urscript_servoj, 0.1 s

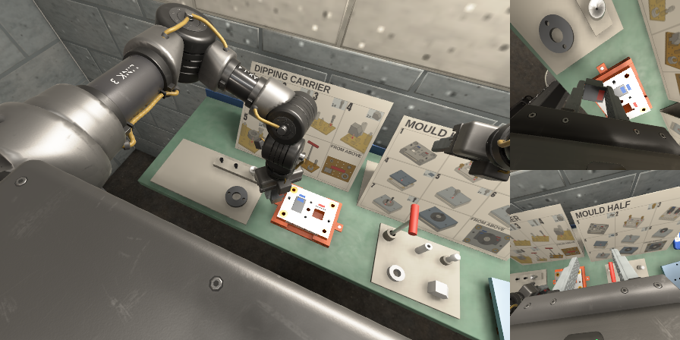R joints 122 28 -117 136 -69 -22 11, 511 -200 364, 57 3 -82, 6 -100 0, 60. L joints 82 14 -111 108 -71 -15 48, 421 108 107, 1 1 -100, 69 -72 0, 37. Torso joints 910. Base. Head 25 58. Camera 113 29 731, 48 22 -85, 42 -91 0
servoj([2.1349, 0.4885, -2.0475, 2.3702, -1.2065, -0.3880, 0.1972]) # right
rq_move(117) # right
servoj([1.4382, 0.2360, -1.9438, 1.8879, -1.2392, -0.2589, 0.8314]) # left
rq_move(169) # left
set_torso([0.910])
set_base([0.000, 0.000, 0.0000])
set_head([0.4321, 1.0174])

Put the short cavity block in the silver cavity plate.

servoj([2.1368, 0.4898, -2.0467, 2.3716, -1.2064, -0.3865, 0.1971]) # right
servoj([1.4555, 0.1059, -1.9530, 1.7723, -1.2241, -0.1968, 1.1395]) # left
rq_move(199) # left
set_head([0.4300, 1.0167])
